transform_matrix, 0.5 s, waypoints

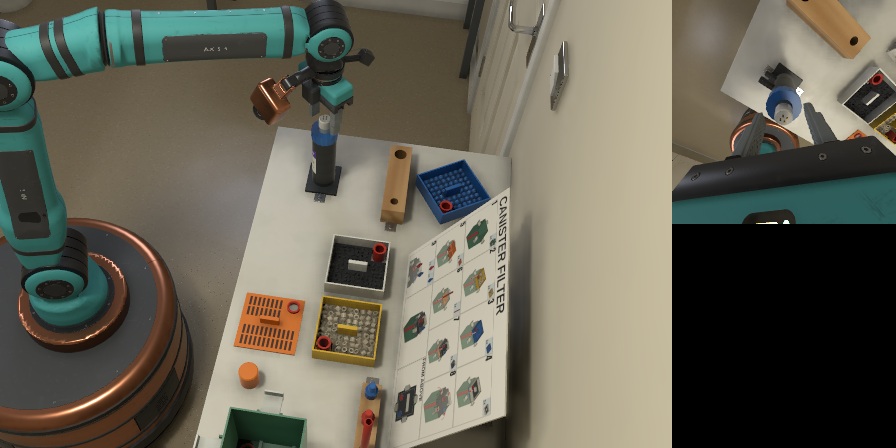R 679 -25 198, 0 0 -100, 43 -90 0, 54. Camera 424 -1009 1294, 16 55 -82, 97 -24 3
matrix: 0.904 0.427 0.001 0.679 0.427 -0.904 0.004 -0.025 0.003 -0.003 -1.000 0.198; gripper: 0.054

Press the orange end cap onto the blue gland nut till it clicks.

matrix: 0.916 0.400 0.000 0.652 0.400 -0.916 0.003 -0.073 0.002 -0.003 -1.000 0.224
